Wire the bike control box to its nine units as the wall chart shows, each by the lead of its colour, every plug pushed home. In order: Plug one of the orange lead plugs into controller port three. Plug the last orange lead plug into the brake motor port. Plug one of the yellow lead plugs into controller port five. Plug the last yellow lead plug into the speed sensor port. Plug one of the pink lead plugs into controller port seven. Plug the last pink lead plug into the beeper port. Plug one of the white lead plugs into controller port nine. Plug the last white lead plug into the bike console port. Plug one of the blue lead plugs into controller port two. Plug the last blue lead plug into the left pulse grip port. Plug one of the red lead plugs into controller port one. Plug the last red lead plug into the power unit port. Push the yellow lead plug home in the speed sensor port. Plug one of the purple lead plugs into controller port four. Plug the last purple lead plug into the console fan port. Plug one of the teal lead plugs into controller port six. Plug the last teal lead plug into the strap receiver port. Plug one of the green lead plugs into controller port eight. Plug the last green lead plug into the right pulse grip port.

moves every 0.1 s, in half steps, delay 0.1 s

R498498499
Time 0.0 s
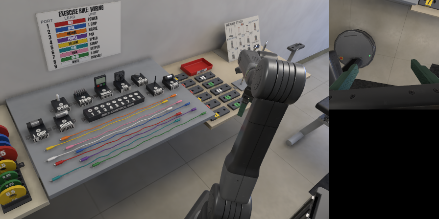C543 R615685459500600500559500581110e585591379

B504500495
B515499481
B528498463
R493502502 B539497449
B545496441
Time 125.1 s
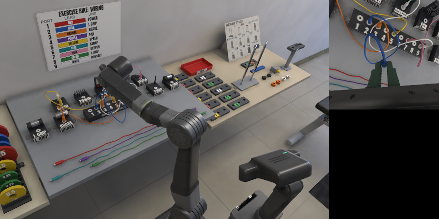C543 R473706482490593536546472584011e542656394

R391498438502514520500
R391498438504512521500
R391498438504512521500
R391498438502512520500
R391498438502514520500
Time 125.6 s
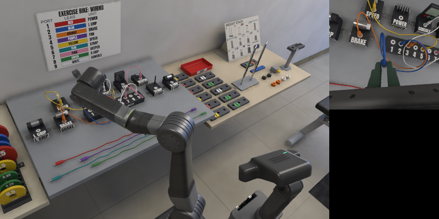C543 R439705463477588541563481576011e530658391

R391500438502514520500
R394502442505512519500
R401518457505512519500
R409538474503512519500
R418562495503510519500
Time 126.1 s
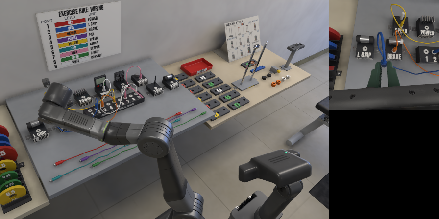C543 R410708448468582547575491566011e513665388

R426580511501510518500
R439582518503508514500
R450570521503506510500
R466552519501504507500
R482534518
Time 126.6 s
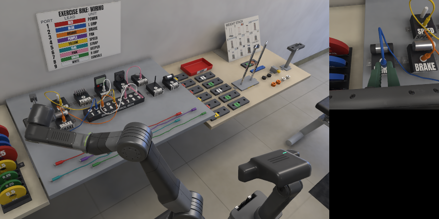C543 R391728451462577552580500559011e499673391

R493520512
R498510510
hold
R502500501
hold
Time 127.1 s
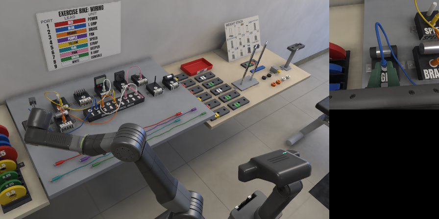C543 R389733454461576552581500559011e497675392

hold
hold
hold
R504496502
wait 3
R504504500
R504510500
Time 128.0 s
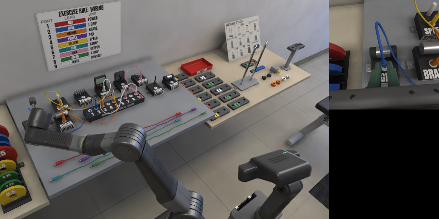C543 R389733454461576552581500559011e497675392

R503512499
R503512499
R503512499
R503510499
R503508499
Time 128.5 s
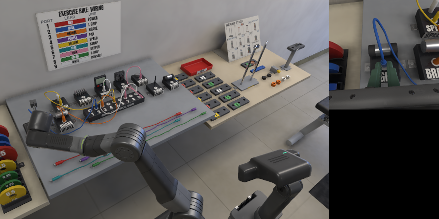C543 R389736454461576552580500559011e497675392

hold
R502506501498500499500
hold
hold
R503508499
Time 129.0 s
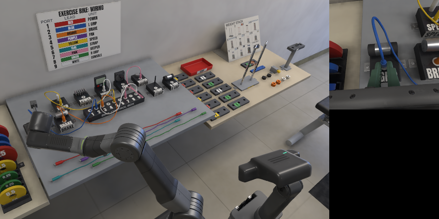C543 R389737454461576552580500559011e497675392

R503516499
R503522499
R502524501
R502524501
hold
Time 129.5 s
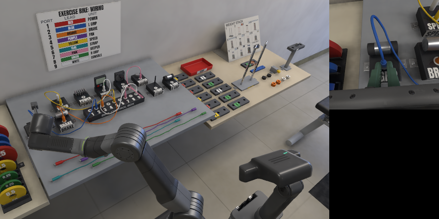C543 R389738454460575553580501559011e497675392

R503506499
R503498499
R503496499
hold
hold
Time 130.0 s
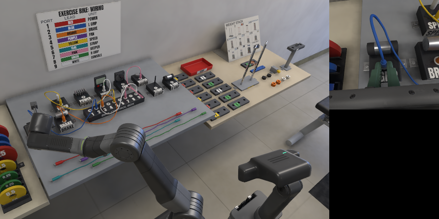C543 R389738454461576552581500559011e496676392

hold
hold
R503494499
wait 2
R503494499501500503510
R503494499501500503508
R503494499500500500500
hold
